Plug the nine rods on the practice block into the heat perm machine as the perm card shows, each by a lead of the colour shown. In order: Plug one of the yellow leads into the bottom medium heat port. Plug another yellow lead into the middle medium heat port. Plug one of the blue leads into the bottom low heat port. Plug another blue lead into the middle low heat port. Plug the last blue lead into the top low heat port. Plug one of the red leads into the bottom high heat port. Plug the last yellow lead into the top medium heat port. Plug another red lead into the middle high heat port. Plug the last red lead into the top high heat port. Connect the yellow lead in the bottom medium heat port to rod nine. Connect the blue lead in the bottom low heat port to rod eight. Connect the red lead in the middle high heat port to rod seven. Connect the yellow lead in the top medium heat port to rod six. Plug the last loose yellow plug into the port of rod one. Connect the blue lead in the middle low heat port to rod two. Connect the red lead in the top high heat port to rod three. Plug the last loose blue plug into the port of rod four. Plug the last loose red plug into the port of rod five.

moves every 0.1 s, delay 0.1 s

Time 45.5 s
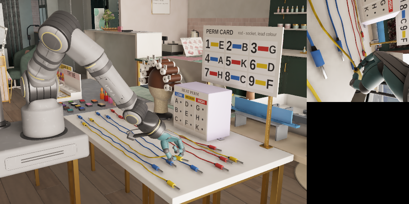C515 R520611499538588471565498576002t515528590i515549591m505537557e440511469

R502498546500476501500t501504498i501494497m500500498
R502500547500476500500i501495498m500500498
R501501547500476500500t501504499i500495498m500501498
R502502547500476500500
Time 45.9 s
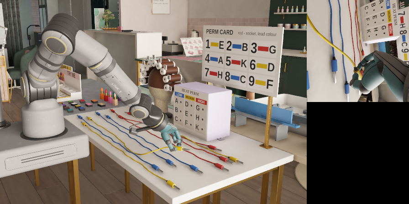C515 R521610512543588480545498589003t515527590i516549591m505537554e443513469

R502501546500476500500
R502501546500476500500i501496498
R502501546500476500500
R502501547500477500500t501504498
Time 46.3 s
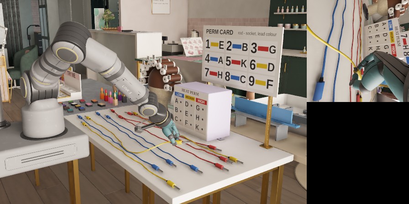C515 R521611528547588492520499598003t515527590i515549592m505538553e448519469

R502501547500477500500
R502501547499476500500
R502501546499476500500
R502502546499476501500t500505498i500495497
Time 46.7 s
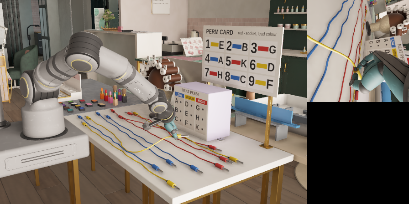C515 R522611545547588506489499599003t515527590i516549592m505538553e458527473

R503502547500477500500t500506498i500494497
R504503548500477500500t500507497i501493496e526524527
R505506548500478500500t501509496i502492496
R506507547500479500500t501510496i502491495
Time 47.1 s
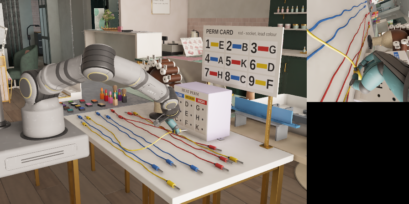C515 R522612559544588516466500594003t515527590i515549591m505538553e464533478

R506507541500483500500
R505506532500487500500
R503503520500492500500
Rt502509496
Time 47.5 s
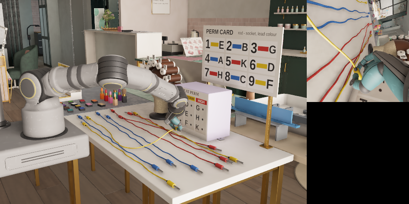C515 R524614573540588525447500585002t515528590i516549592m505538553e471541489

R501500503t501505498i500494497
Rt501503499i500496498
hold
hold
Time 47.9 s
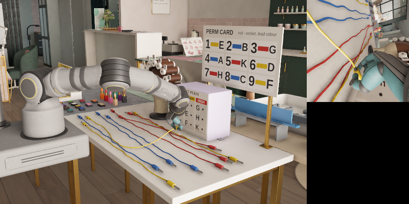C515 R524615576539588526444500583003t515527590i515549592m505538553e472543491

R506500503
R512500507
R514500509
R512500508
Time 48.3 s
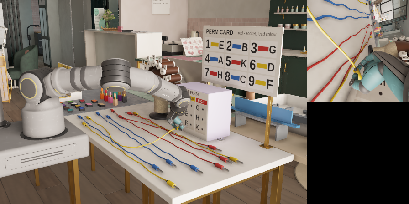C515 R527615577539588526444500583003t515527590i515549592m505538553e473544494

R510499506
R508499505
R506500504
R503500502
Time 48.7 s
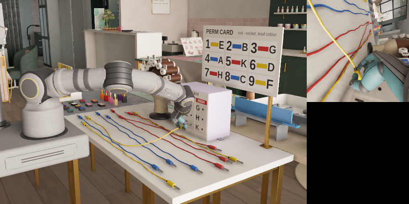C515 R530615579539588526444500583003t515527590i515549592m505538553e474546497

hold
hold
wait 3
R500499499
hold
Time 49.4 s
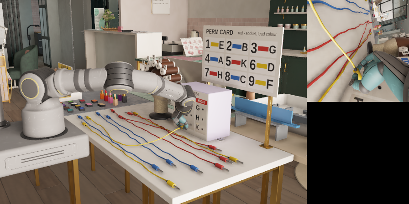C515 R530615580539588526444500583003t515527590i515549592m505538553e474546497

hold
hold
R500499501t501505498m500500501
R501498501t501508496i501493496
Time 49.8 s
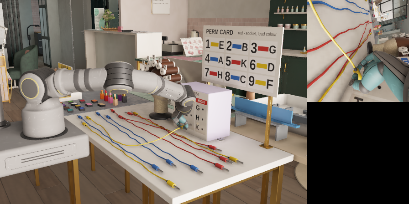C515 R530615579539588526444500583004t515527590i515549592m505538553e474546497

R504498503t501510495i502491495
R507499504t501511495i502490495
R509500505m500500499
R510501505
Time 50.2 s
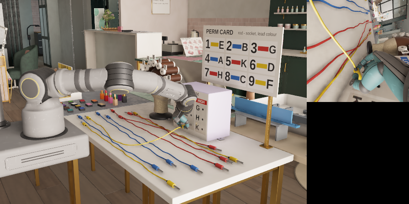C515 R532614580539588526444500583003t515528590i516549592m505538554e474547499

R511500505t502511495i502489494
R512501506t501513494i502487492
R512500506t502515492i502484490
R512500507t501517491i501483488
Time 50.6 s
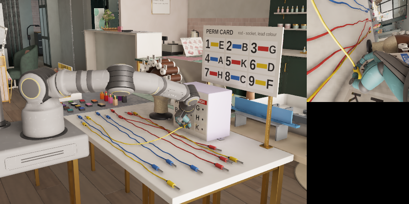C515 R534614582538588526444500583002t517529589i517549591m505538553e475549503

R514501508t501518490i502481487
R515500508t501520488i504480485e500503519
R511500505e500502514
hold
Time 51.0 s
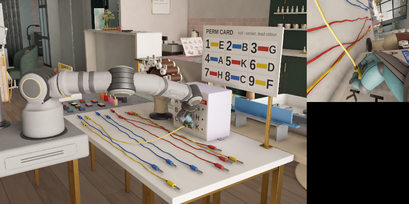C515 R537615584538589526444500583001t517529588i516549591m505538553e475551506

Rt501519490
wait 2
R503498501t500516492i503482488
R499497500t500514494i503484491
R497497499t499512495i502485492
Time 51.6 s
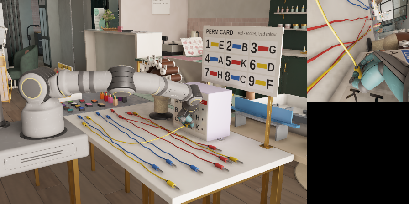C515 R537615584539588527444500583001t517530588i516549591m505538553e475550507

Rt500509496i502489494
Rt500503498i500496498
R500499500t501500499i498500499
Rt500499499i496501499
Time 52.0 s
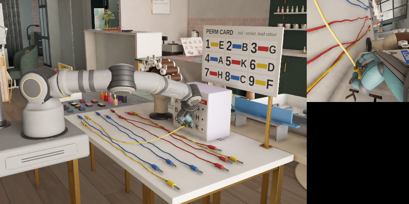C515 R536614584539588526444500583002t517528589i518549593m505538553e475549506

Ri499501499
Rt500498500i500502499
Rt500495501i500505499m500500501
Rt499494502i499506499m500499505
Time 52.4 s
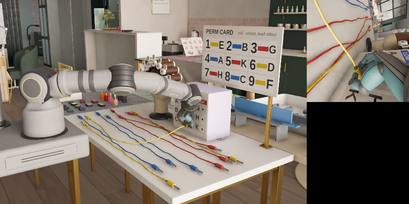C515 R536614584539588526444500583006t517526589i516552592m505538553e475549506

Rt498496501i498504500m500500505
R496494497t498500501m500500505
R490484492500501500500m500500505
R485478481500505500500
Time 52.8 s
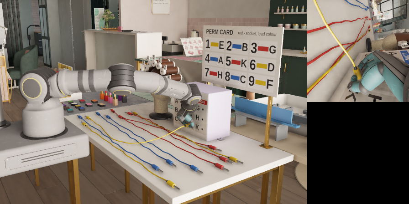C515 R535613583539588526444500583012t515522590i514557591m505537559e475547504

R484480466500512500500m500500503
R485487454500518500500i500499500
R486492447500521500500m500500501
R487495445501523501500
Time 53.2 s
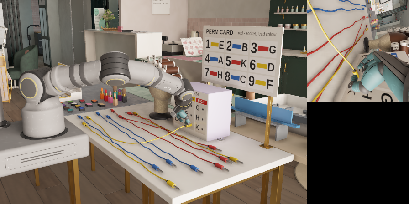C515 R531607570543588519459500591011t515523590i514556592m505537562e470536489

R488496444501523501500
R488497444501524501500
R489497444500524500500
R489497444500524500500
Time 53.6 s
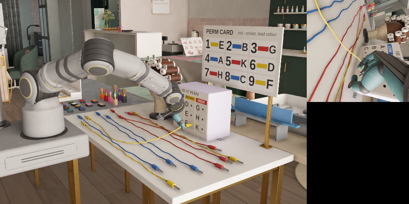C515 R527606554547588510482499598011t515523590i514556592m505537562e463528479

R489497444500524500500
R489498444500524500500
R490499444500524500500
R490501445500524500500
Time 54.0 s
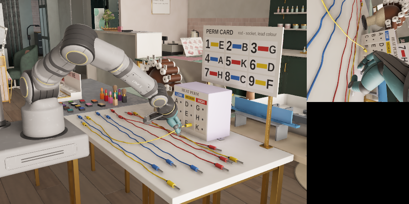C515 R524605535548588497509499600011t515523590i514556592m505537562e452519471

R490502445501524500500
R490503445501524501500
R490504444500524501500
R491505444500524500500
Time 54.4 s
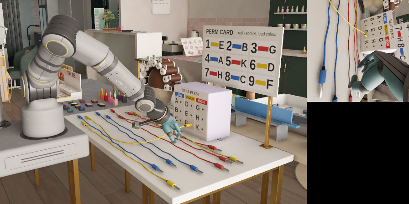C515 R521606516545588485536498593011t515523590i514556592m505537562e442514467

R490507445500524500500
R490508445500524500500e482495495
R491508445500524500500
R491508445500524500500
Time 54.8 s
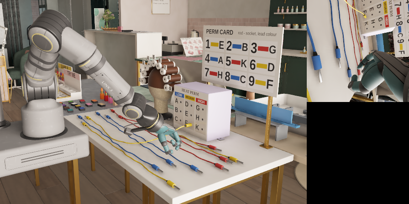C515 R517608497539588474560497580011t515523590i514556592m505537562e435511466

R491508447500523500500
R492507453500521500500
R494506462500517500500
R496504474500512500500
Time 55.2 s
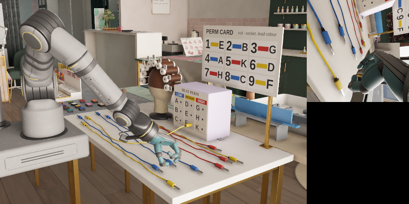C515 R514611480531588465578497562011t515523590i514556592m505537562e431510464

R498502486
R499501494
hold
hold
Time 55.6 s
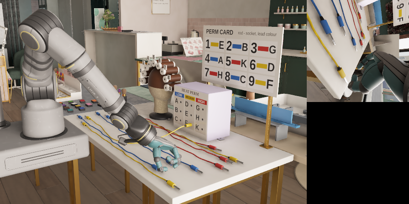C515 R513611474529588463583497556011t515523590i514556592m505537562e430510464

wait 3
R501500501
hold
R501500501
hold
hold
R500511502
R499522502
R499527502500499500500
